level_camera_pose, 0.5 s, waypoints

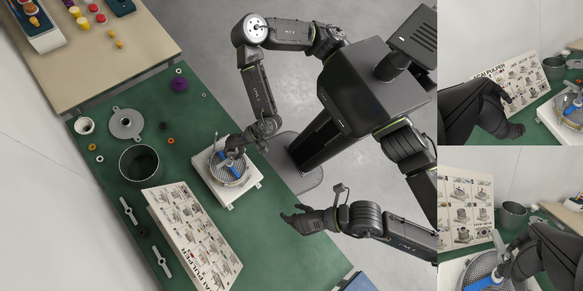R 111 874 292, -7 92 -40, -98 0 18, 13, tips 14 21 104, 13 55 106, 5 38 53, -9 36 47, -18 35 43. L 269 742 83, -21 89 40, 88 0 47, 26, tips 13 -13 105, 13 -66 105, 5 -37 62, -8 -34 55, -18 -33 50. Base. Camera 1844, 7 93 36, 100 -7 0
R528719323493592460402500518013t500500500i500500500m500500500r500500500l500500500 L567685271479589540588500547026t500500500i500500500m500500500r500500500l500500500 B500500500

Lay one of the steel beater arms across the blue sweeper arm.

R528732323493592460402500518000t502518495i502482494m500500501 Ll501500500
